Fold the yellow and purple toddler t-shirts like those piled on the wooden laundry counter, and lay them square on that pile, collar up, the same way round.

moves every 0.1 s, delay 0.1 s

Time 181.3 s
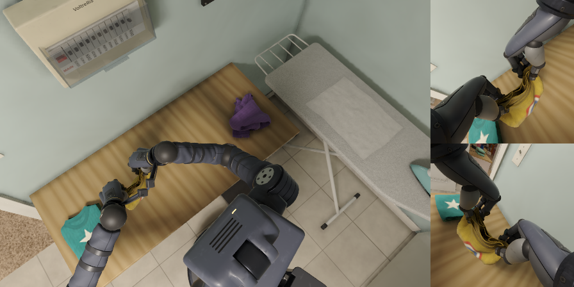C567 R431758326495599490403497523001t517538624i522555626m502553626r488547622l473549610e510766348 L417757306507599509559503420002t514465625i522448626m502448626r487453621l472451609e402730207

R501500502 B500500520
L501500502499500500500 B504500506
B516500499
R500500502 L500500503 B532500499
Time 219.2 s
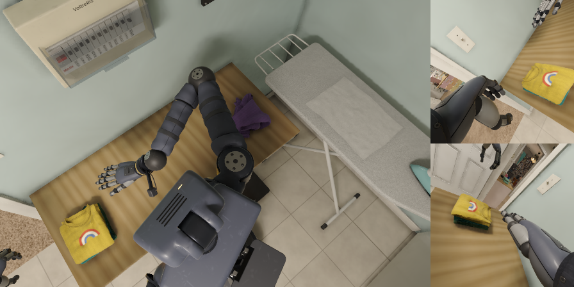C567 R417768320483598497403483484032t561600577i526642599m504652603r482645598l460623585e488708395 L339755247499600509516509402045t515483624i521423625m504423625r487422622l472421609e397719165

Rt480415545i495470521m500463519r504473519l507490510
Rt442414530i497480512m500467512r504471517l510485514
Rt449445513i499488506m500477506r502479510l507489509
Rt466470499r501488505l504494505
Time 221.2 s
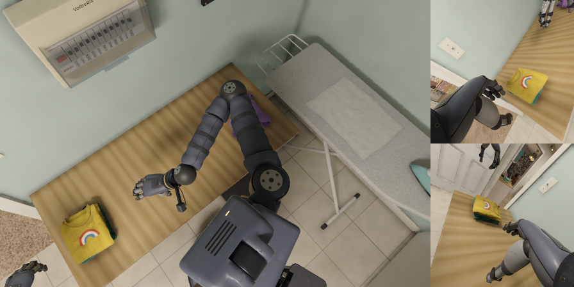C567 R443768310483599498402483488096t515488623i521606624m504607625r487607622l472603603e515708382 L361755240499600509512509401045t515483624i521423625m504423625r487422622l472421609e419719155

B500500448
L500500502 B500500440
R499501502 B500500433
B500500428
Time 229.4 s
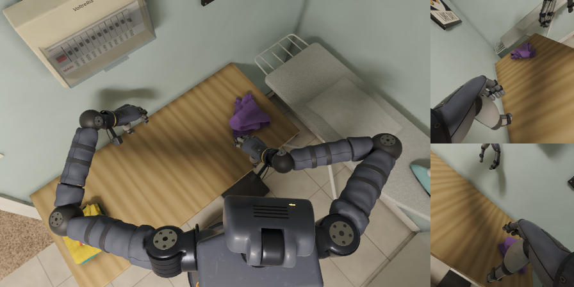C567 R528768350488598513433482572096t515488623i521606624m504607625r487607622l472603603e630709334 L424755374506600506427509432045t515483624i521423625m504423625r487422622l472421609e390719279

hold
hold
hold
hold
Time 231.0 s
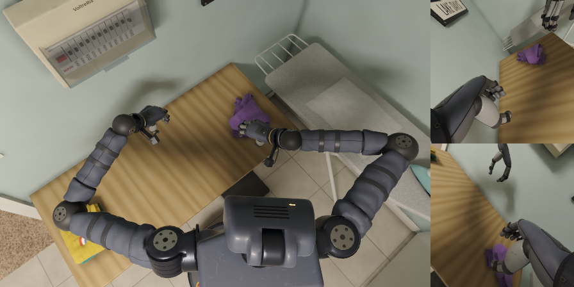C567 R534762366488598518416481551056t515513624i521581625m504586625r487588622l473585610e635699329 L449753373503600505447506416038t515479624i521427625m504425625r487425622l472423609e391720284

R509492531505487498500t500503500i500497500m500495500r500495500l500497500e491471501 L545498501500487500500
R510494531505487498500m500496500r500495500l500499500e493480501 L543499502499489500500
R510494530505488498500i500498500m500499500r500497500e497498502 L541499502499490500500
R509496531505488498500t500499500r500499500l500501500e502518503 L541501503499491499500
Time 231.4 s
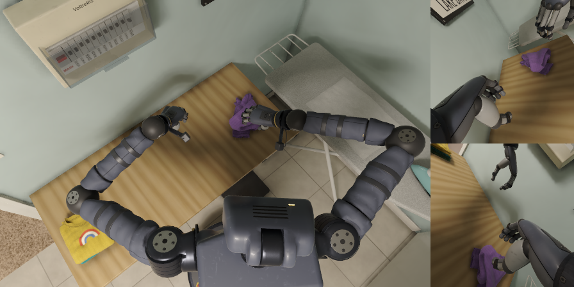C567 R537759380488597523407481532046t515516624i521577625m504578625r487580622l473580610e633687330 L468752374502600505463505407040t515480624i521426625m504426625r487425622l472423609e397724296

R510497532505487497500t500503500i500498500m500499500r500498500l500500499 L543500503499492498500
R511499533505487498500t500501500i500501500 L545501503498493498500
R510499534506487499500i500501500l500499500 L545500503498493498500
R510501535507487500500i500501500 L545500504499492499500e535503533
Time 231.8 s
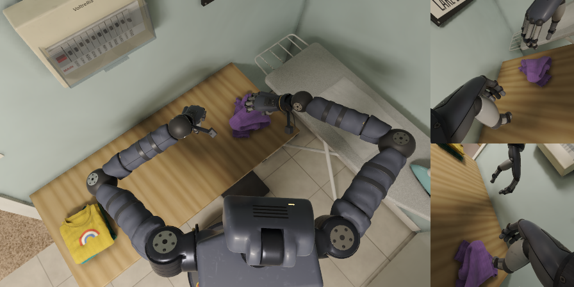C567 R542758394486595527403482514044t515517624i521576625m504576625r487577622l473579609e633697331 L486753375504600503474504403040t515480624i521426625m504426625r487425622l472423609e408728310

R510502536508488501500m500501500 L545500504499492499500e537501531
R511503537508488502500 L544500504499493499500e539502528
R511503538508488502500 L544501505499493498500e540503525
R510504539508488501500 L545501505499492498500e542503523
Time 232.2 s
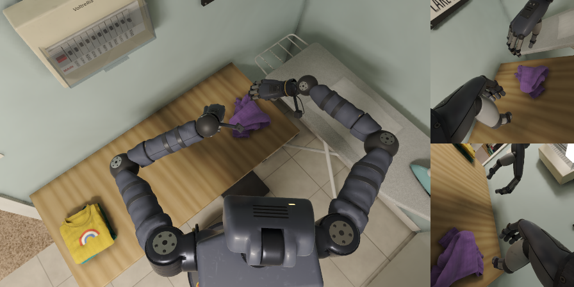C567 R546758410478591534402479493045t515517624i521577625m504577625r487577622l472579609e628708336 L506753377506600502486502401040t515480624i521426625m504426625r487425622l472423609e424729324

R510505539509489501500 L544501506499492499500e544500521
R510506536508490501500 L540501505499493499500e541498517
R509506532506491501500 L535502505499494499500
R507505528506493501500 L531501504499495498500
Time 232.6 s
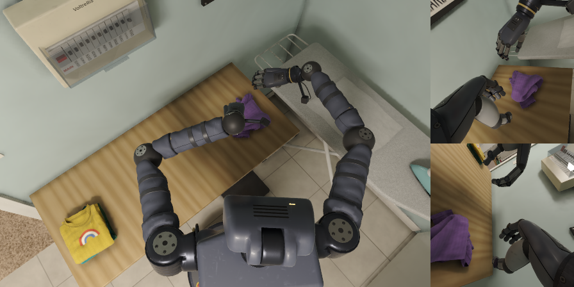C567 R550760426470587540406479475045t515517624i521577625m504577625r487577622l472579609e615715342 L524753379507600500497500400040t515480624i521426625m504426625r487425622l472423609e443729333

R504503517504496500500 L519500502
R502501506
hold
hold
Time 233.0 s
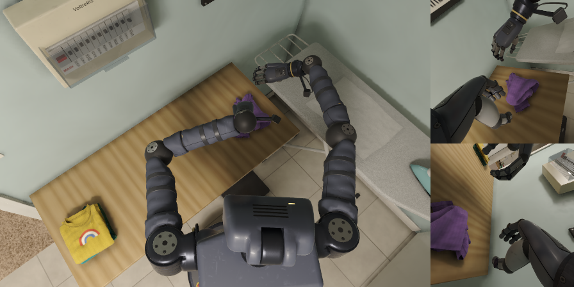C567 R551761432467585541407479469045t515517624i521577625m504577625r487577622l472579609e602717347 L531754380509600500500500400040t515480624i521426625m504426625r487425622l472423609e452729335

L500500500
hold
hold
R501501500
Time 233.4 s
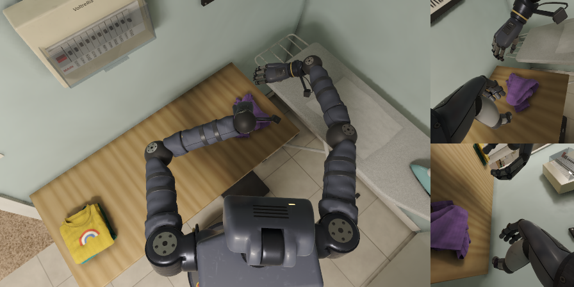C567 R551761432468585542407480469045t515517624i521577625m504577625r487577622l472579609e603717347 L531754380509600500500500400040t515480624i521426625m504426625r487425622l472423609e452729335

R501500500
hold
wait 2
R500502500 L500501500
R500506500e500506500 L500506500e501506500
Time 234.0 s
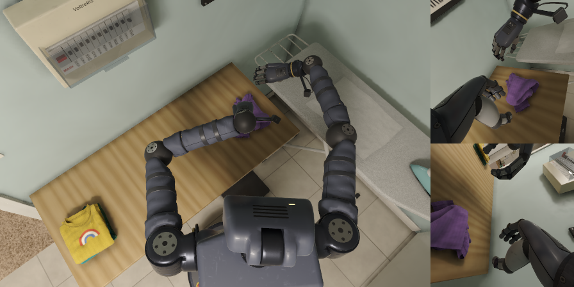C567 R551762433468585542407480469045t515517624i521577625m504577625r487577622l472579609e602717347 L531754380509600500500500400040t515480624i521426625m504426625r487425622l472423609e452729335

R500514500e500513500 L500514500e501513500
R500521500e500519500 L500521500e500520500
R500526500e499523500 L500526500e500523499
R500523500e499522500 L500524500e500522499
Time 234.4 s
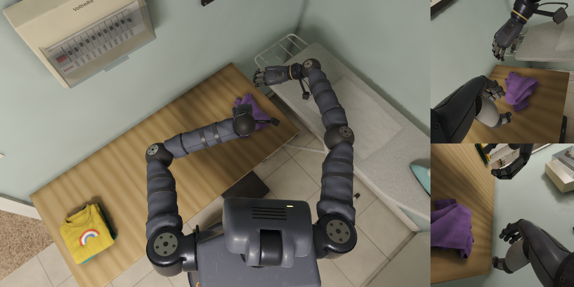C567 R551767432468585542407480469045t515517624i521577625m504577625r487577622l472579609e602722347 L531759380509600500500500400040t515480624i521426625m504426625r487425622l472423609e451735335

R500519500e499520500 L500520499e500519500
R499518500e500519500 L500518499e500519501
R499520499e500521500 L500520499e501520500
R500518500e501519500 L500518500e501518500
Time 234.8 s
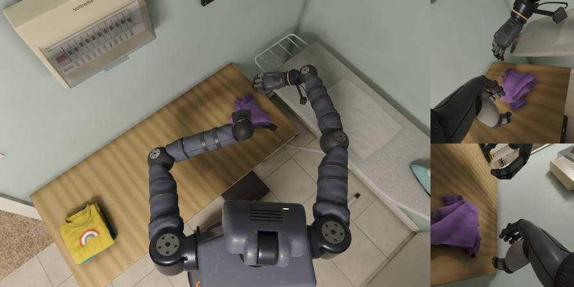C567 R551777433468585542407480469045t515517624i521577625m504577625r487577622l472579609e602731347 L531769380509600500500500400040t515480624i521426625m504426625r487425622l472423609e451744335

R500519500e500518500 L500518500e501519500
R500518500e500519500 L500519500e501519500
R500518500e500519500 L500518500e500518500
R500514500e502516500 L500514500e501516501
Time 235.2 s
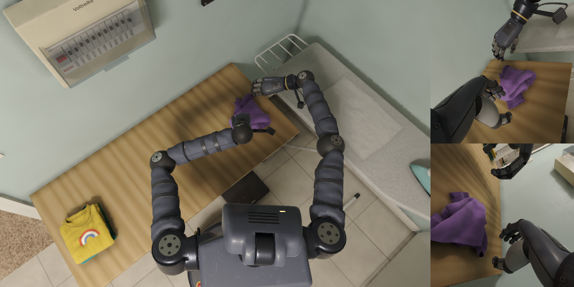C567 R551785433468585542407480469045t515517624i521577625m504577625r487577622l472579609e602739347 L531777380509600500500500400040t515480624i521426625m504426625r487425622l472423609e451752335

R500507500e502510500 L499507500e502509502
hold
hold
R500500499 L500500499
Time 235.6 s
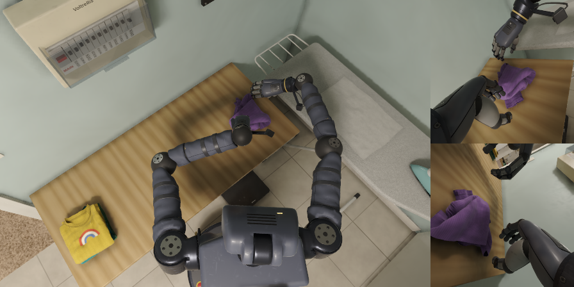C567 R551789433468585542407480469045t515517624i521577625m504577625r487577622l472579609e602744347 L531781381509600500500500400040t515480624i521426625m504426625r487425622l472423609e451756335

hold
R500501500500500501500t500497500i500503500m500502500r500503500l500503500
R501501499500501504500t500492500i500507500m500507500r500508500l501505500
R502502497499503508500i500507500
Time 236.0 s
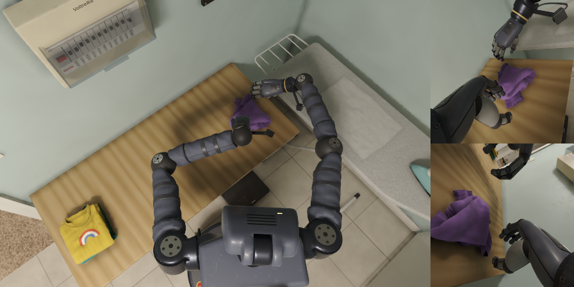C567 R551789433467585542407479469046t515517624i521577625m504578625r487578622l472580609e602744347 L531781380509600500500500400040t515480624i521426625m504426625r487425622l472423609e451756335

R503505496499504510500l500504500
R502507497499504510500l499503500
R501509497500503510500e507521493
R500511497500503510500l500501500e505524492
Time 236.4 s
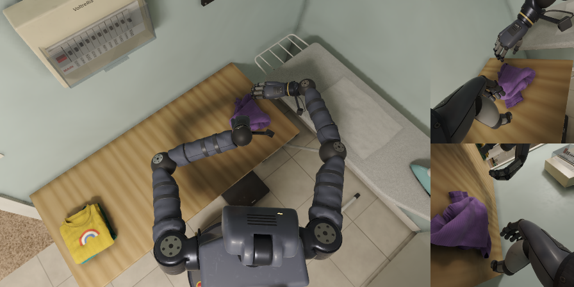C567 R552791431459580543409467474059t515510624i521584625m504584625r487585622l473586609e607749344 L531781380509600500500500400040t515480624i521426625m504426625r487425622l472423609e451756335

R500512496499504511500e505523492
R499512497499504511500e502521492
R498514497499504510500e499522492
R497516496499504510500e497524491
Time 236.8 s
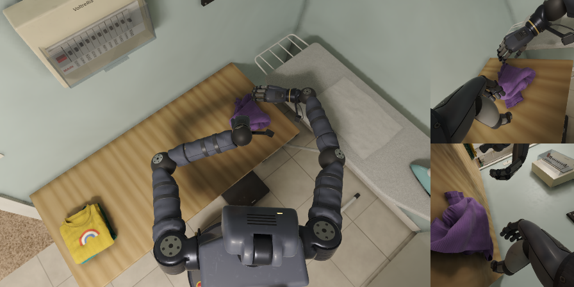C567 R552795430449573544414453480060t515509624i521584625m504584625r487585622l472587609e609759341 L531781380509600500500500400040t515480624i521426625m504426625r487425622l472423609e451756335

R495518495500504510500e496526490
R494521494500504510500
R495516495500503507500
hold
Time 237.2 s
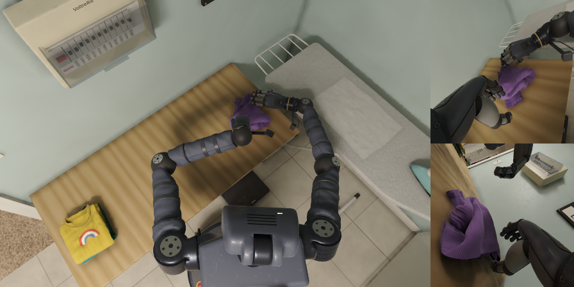C567 R549803428441566547421440485060t515509624i521584625m504584625r487585622l472587609e608769337 L531781380509600500500500400040t515480624i521426625m504426625r487425622l472423609e451756335

hold
hold
hold
hold
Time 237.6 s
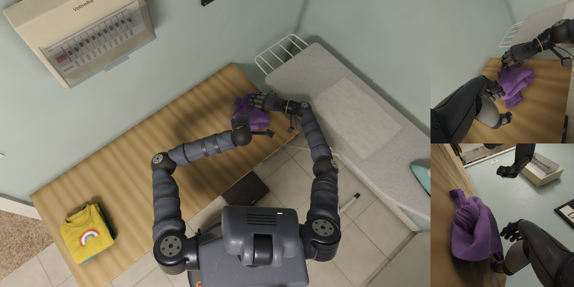C567 R549804428440564548423438486060t515509624i521584625m504584625r487585622l472587609e607771336 L531781380509600500500500400040t515480624i521426625m504426625r487425622l472423609e451756335

R499500499
R499499499
hold
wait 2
R498501499t500506500i500495500m500495500r500495500l500495500
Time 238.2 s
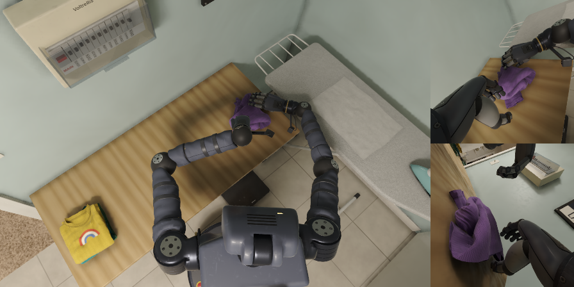C567 R548804428440564548423438486060t515509624i521584625m504584625r487585622l472587609e608771336 L531781380509600500500500400040t515480624i521426625m504426625r487425622l472423609e451756335

R496501499
R496502498i500495500m500495500r500495499
R497502498t500504500i500495500m500495500r500495500l500496500
R497502499t500504500i500495500m500495500r500495500l500496500
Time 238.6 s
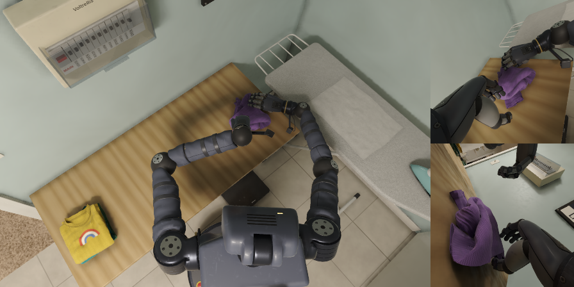C567 R547805427440564548423438486049t515515624i521579625m504579625r487580622l473582609e608772336 L531781380509600500500500400040t515480624i521426625m504426625r487425622l472423609e451756335

R497501499i500495500m500495500r500495500l500496500
Rt500504500i500495500m500495500r500495500l500496500
R498500499t500504500i500495500m500495500r500495500l500496500
R498500499t500504500i500495500m500495500r500495500l500496500
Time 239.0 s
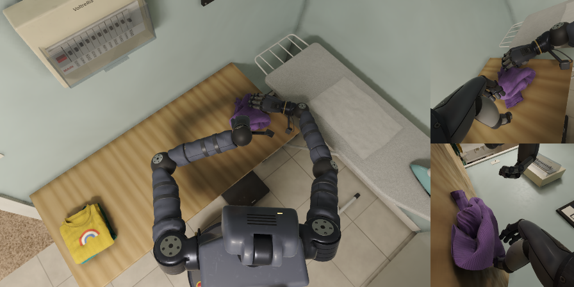C567 R546805427440564548423438486038t515519624i521573625m504572625r487573622l472576609e607772335 L531781380509600500500500400040t515480624i521426625m504426625r487425622l472423609e451756335

Rt500504500i500495500m500495500r500495500l500496500
R499499500t500504500i500495500m500495500r500495500l500495500
Rt500504500i500495500m499495500r500495500l500495500
R500498500t500504500i500495500m499495500r500495500l500495500
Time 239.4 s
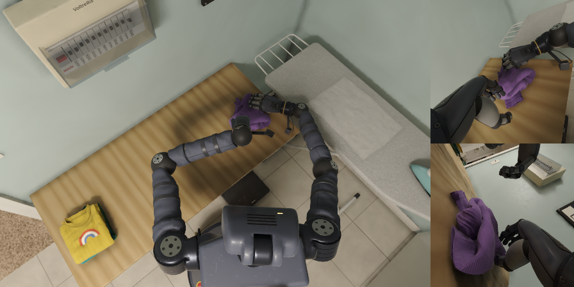C567 R545805427440564548423438486028t515523624i521567625m504566625r487567622l472571609e607773335 L531781380509600500500500400040t515480624i521426625m504426625r487425622l472423609e451756335

R500498500t500504500i500495500m500495500r500495500l500495500
R500497500t500504500i500495500m500495500r500495500l500495500
R500497500t500505500i500495500m500495500r500494500l500494500
Rt500505500i500494500m500495500r500494500l500494500
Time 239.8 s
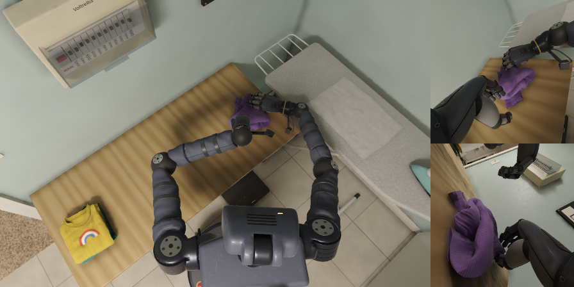C567 R546804427440564548423438486017t515528624i521561626m504560625r487561622l472564609e608772335 L531781380509600500500500400040t515480624i521426625m504426625r487425622l472423609e451756335

R500499499t500505500i500494500m500495500r500494500l500494500
R500498499t500505500i500494500m500495500r500494500l500494500
Rt500505500i500494500m500495500r500494500l501494500
Rt500505500i500493499m500495500r500494500l501494500
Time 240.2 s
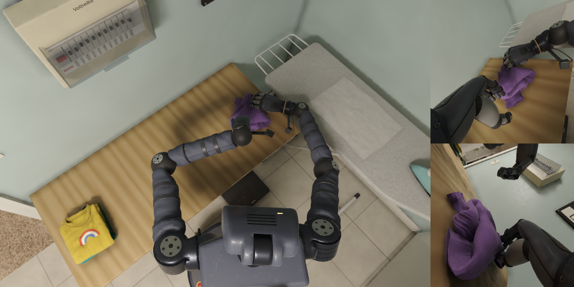C567 R546803426440564548423438486006t515533625i521555626m504554625r487553622l472557610e608772335 L531781380509600500500500400040t515480624i521426625m504426625r487425622l472423609e451756335

Rt500506500i500493498m500495500r500495500l500494500
Rt500507499i500494498m500494499l500495500
Rt500505499i500497499m500497499
Rt501517494i499490496m501495497
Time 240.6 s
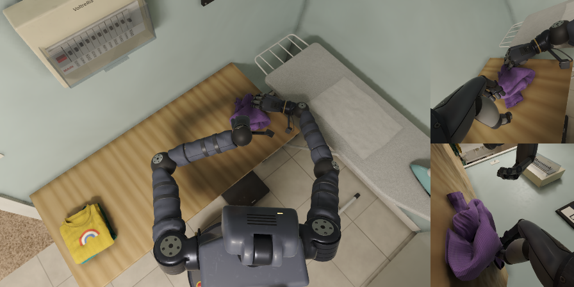C567 R546803426440564548423438486001t515534626i522551626m503550626r487547622l472550610e609772335 L531781380509600500500500400040t515480624i521426625m504426625r487425622l472423609e451756335

Rt503529488i498483493m501492496
Rt504537482i497478490m501489494
hold
hold
Rt504536482
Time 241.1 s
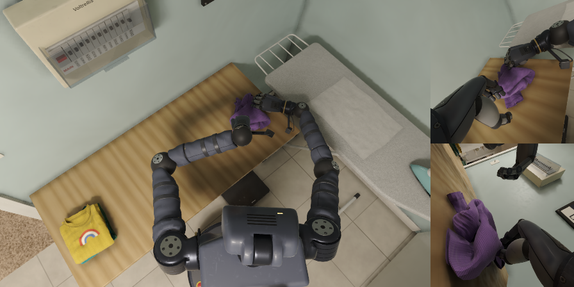C567 R546803426440564548423438486000t515536625i520551626m502546624r487547622l472549610e609772335 L531781380509600500500500400040t515480624i521426625m504426625r487425622l472423609e451756335

hold
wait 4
R500487502497498496500
R500475505495497493500
R499470506494497492500
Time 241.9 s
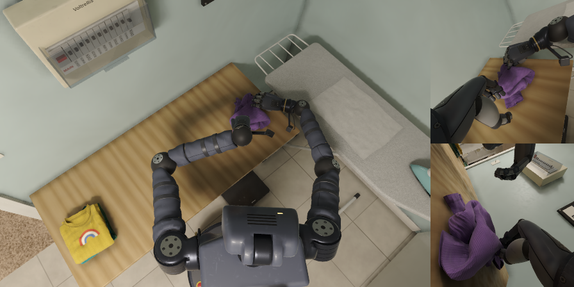C567 R546800427441567545421441486000t516537625i521551626m503546624r487547622l472549610e609771336 L531781380509600500500500400040t515480624i521426625m504426625r487425622l472423609e451756335

R498474504494497492500
R498476503493497492500
R498477503493497492500
R497477503493497492500
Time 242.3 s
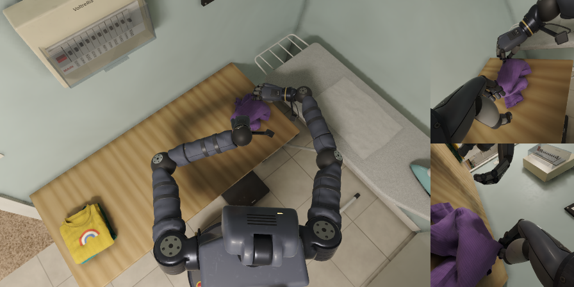C567 R545790428448578535415449488000t516537625i521551626m503546624r487547622l472549610e608760341 L531781380509600500500500400040t515480624i521426625m504426625r487425622l472423609e451756335

R496479503493497492500
R497481503493498492500
R497482503493498492500
R497484503493498492500
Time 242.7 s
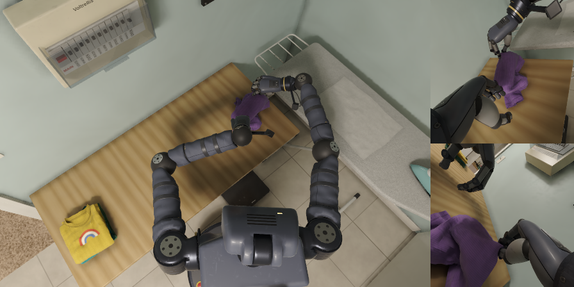C567 R544781429457587525410458489000t516537625i521551626m503545624r487547622l472549610e601749346 L531781380509600500500500400040t515480624i521426625m504426625r487425622l472423609e451756335

R497485503494498493500
R498491501496498495500
R499496500
hold
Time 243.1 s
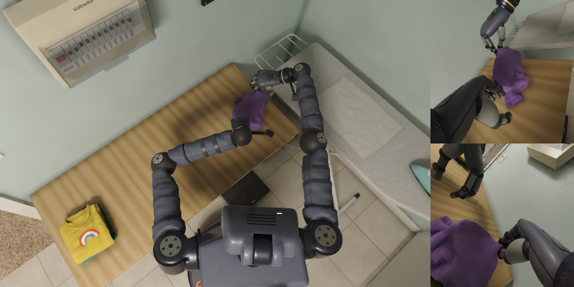C567 R544776430464592517407465489000t516537625i521551626m503545624r487547622l472549610e587738350 L531781380509600500500500400040t515480624i521426625m504426625r487425622l472423609e451756335

hold
hold
hold
hold
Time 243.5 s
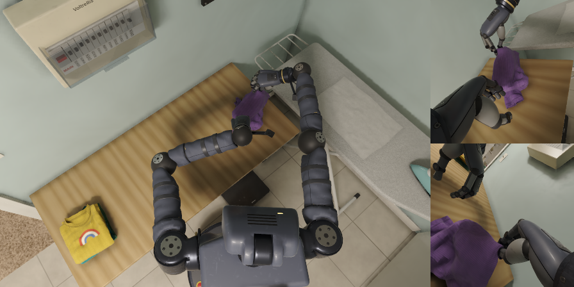C567 R544776430464592517407465489000t516537625i521551626m503545624r487547622l472549610e585737351 L531781380509600500500500400040t515480624i521426625m504426625r487425622l472423609e451756335

hold
hold
hold
hold
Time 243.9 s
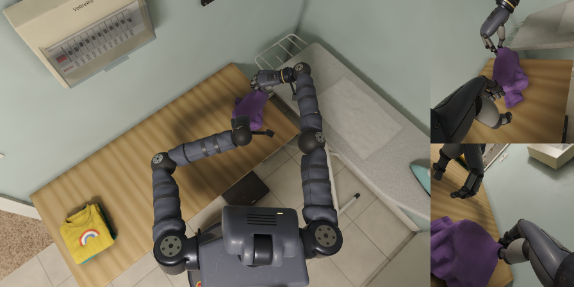C567 R544776430464592517407465489000t516537625i521551626m503545624r487547622l472549610e585737351 L531781380509600500500500400040t515480624i521426625m504426625r487425622l472423609e451756335

hold
hold
hold
hold
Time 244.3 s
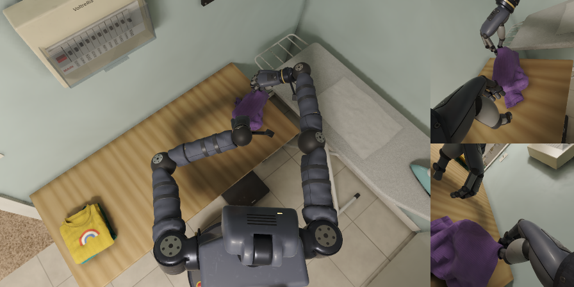C567 R544776430464592517407465489000t516537625i521551626m503545624r487547622l472549610e585737351 L531781380509600500500500400040t515480624i521426625m504426625r487425622l472423609e451756335

hold
hold
hold
R500497500 L500497500
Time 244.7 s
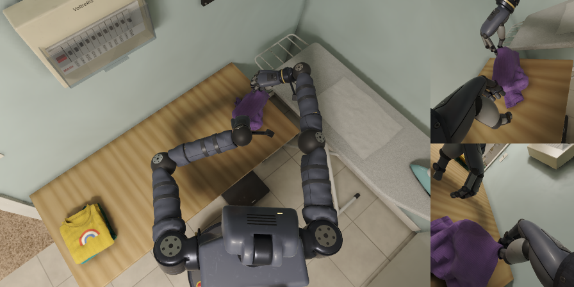C567 R544776430464592517407465489000t516537625i521551626m503545624r487547622l472549610e585737351 L531781380509600500500500400040t515480624i521426625m504426625r487425622l472423609e451756335

R500491500e504492500 L500491500e501492500
R500484499e504485500 L500484499e501484500
R500478499e502479500 L500479499e501479500
R499474499e501477500 L500475499e501477501
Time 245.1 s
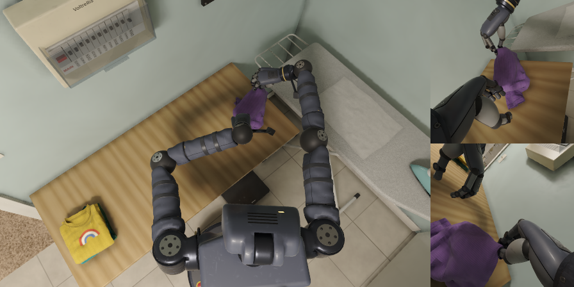C567 R544771430464592517407465490000t516537625i521551626m503545624r487547622l472549610e586734350 L531776380509600500500500400040t515480624i521426625m504426625r487425622l472423609e452753335

R499473500e502477500 L500473500e501476501
R500477500e502478500 L500476500e501478501
R500479500e501479500 L500479500e500479500
R500479500e500479500 L500480500e500479500
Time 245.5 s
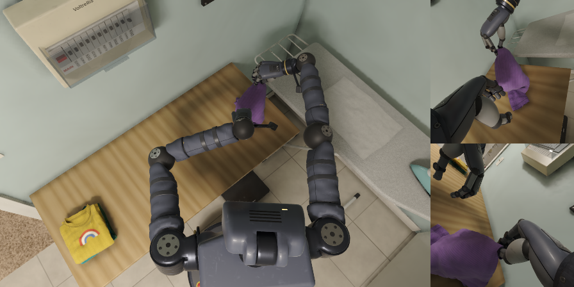C567 R544761430464592517407465490000t516537625i521551626m503545624r487547622l472549610e586724350 L531765380509600500500500400040t515480624i521426625m504426625r487425622l472423609e452743335

R500479500e500480500 L500480500e500480500
R500481500e500481500 L500481499e501481500
R500481500e500481500 L500481499e501481500
R500481500e500481500 L500481500e500481500
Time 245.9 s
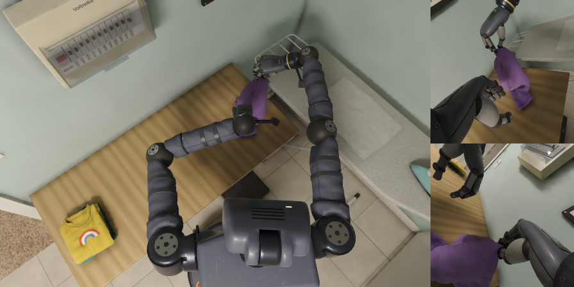C567 R544752430464592517407465490000t516537625i521551626m503545624r487547622l472549610e586715350 L531757380509600500500500400040t515480624i521426625m504426625r487425622l472423609e452734335

R500481499e500482500 L500482500e500482500
R500483499e500483500 L500483500e500483500
R500484500e500483500 L500484500e500483500
R500483500e500482500 L500483500e500482500
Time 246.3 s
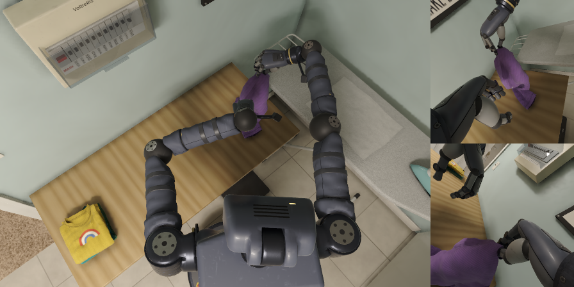C567 R544744430464592517407465489000t516537625i521551626m503545624r487547622l472549610e586707350 L531749380509600500500500400040t515480624i521426625m504426625r487425622l472423609e452726335

R500484500e499482500 L500484499e500483499
R500489500e498486500 L500489499e500487499
Re498494500 Le500494499
hold
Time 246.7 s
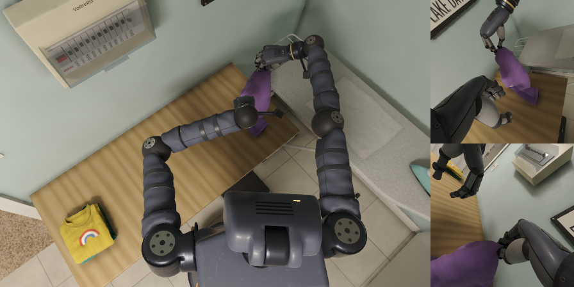C567 R544739430464592517407465489000t516537625i521551626m503545624r487547622l472549610e586700350 L531744380509600500500500400040t515480624i521426625m504426625r487425622l472423609e452719335

L499500501
hold
hold
hold
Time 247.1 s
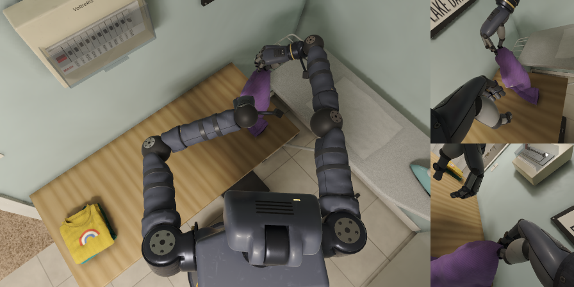C567 R544739430464592517407465489000t516537625i521551626m503545624r487547622l472549610e585700351 L531744380509600500500500400040t515480624i521426625m504426625r487425622l472423609e451719335

hold
hold
R500498500 L499500499
R500491498499503500500 L492498496501501498500
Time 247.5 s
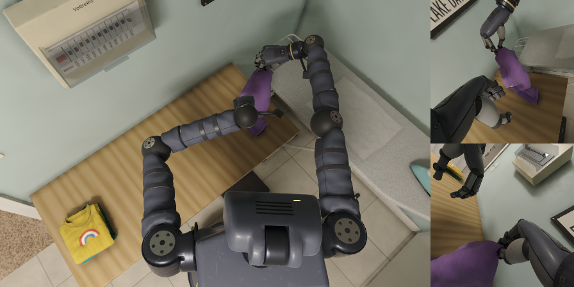C567 R544739430464592517407465489000t516537625i521551626m503545624r487547622l472549610e585700351 L531744380509600500500500400040t515480624i521426625m504426625r487425622l472423609e451719335

R500483495498505500500 L485496492502502496500
R501480492498505501500 L483495490502502494500
R499476491498506501500 L480494488502503493500
R498470489496509501500 L473494485502504491500
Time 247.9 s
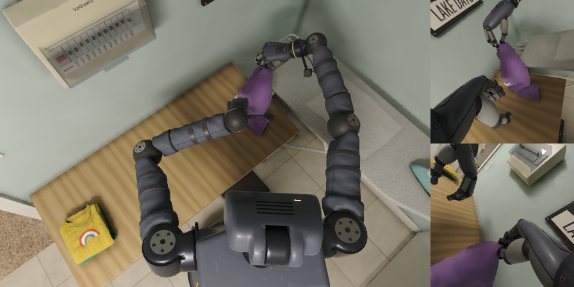C567 R544732428465592517406465497000t516537625i521551626m503545624r487547622l472549610e598701349 L525742377516599502498503400040t515480624i521426625m504426625r487425622l472423609e444721332

R498466487495510502500 L469493484503504490500
R500466485496511502500 L468494483503504489500e456507471
R501468484496512502500 L470494483503505489500
R501474482496512503500 L472494484504505489500
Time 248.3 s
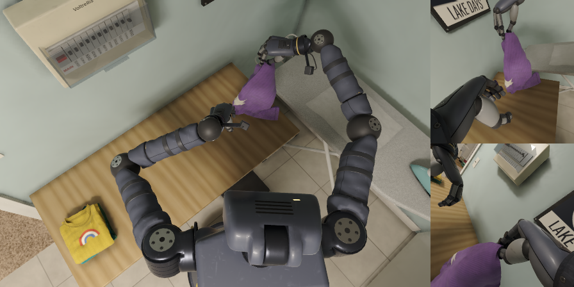C567 R544718423466592517408463513000t515537625i521551626m503545624r487547622l472549610e612698344 L513739371531595505492508401040t515480624i521426625m504426625r487425622l472423609e426725322

R501478482497512504500 L474495486503505489500
R502481482498512504500 L475496488502505489500
R502482481498512504500t504536482 L476497488502506489500
R502482479498512504500 L477497488502506490500
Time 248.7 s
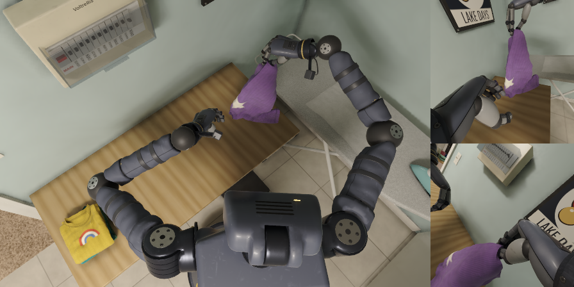C567 R544709415464591519414460531000t515537625i521551626m503545624r487547622l472549610e624695338 L502737365546588507486514402040t515480624i521426625m504426625r487425622l472423609e410728306

R503482478498512504500 L478496488502506490500
R503484477498512505500 L479497488501506489500
R503485477498512505500e521485480 L479497488501507489500
R504486477498512504500 L479498489502507489500
